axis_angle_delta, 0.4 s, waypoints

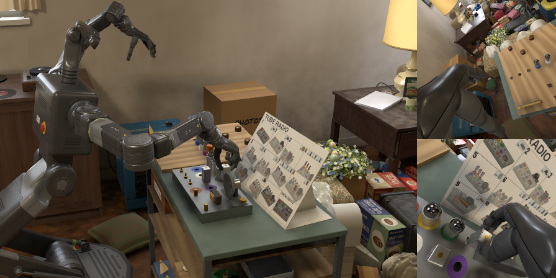R 509 -430 122, -1 0 -100, 99 -15 -1, 22, tips 14 27 124, 23 64 125, 6 64 125, -10 43 56, -22 42 51. L 434 191 404, 0 0 -100, -100 0 0, 96, tips 15 12 123, 21 -106 124, 4 -106 125, -13 -107 122, -28 -104 102. Base. Camera -415 -1997 1006, 44 81 -39, 88 -47 1

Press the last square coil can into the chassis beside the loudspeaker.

right position: 0.1 0.2 -0.8; rotation: -0.19 -0.92 -0.35 0.2; gripper: 0.8; thumb: 0.2 2.6 -0.9; index: -0.1 -1.2 -0.4; middle: -0.1 -1.5 -0.7; ring: 0.0 -0.1 0.0; little: 0.1 -0.1 0.0
left position: -0.1 0.1 0.1; rotation: 0.22 -0.81 0.54 0.1
base: 0.0 0.0 0.0
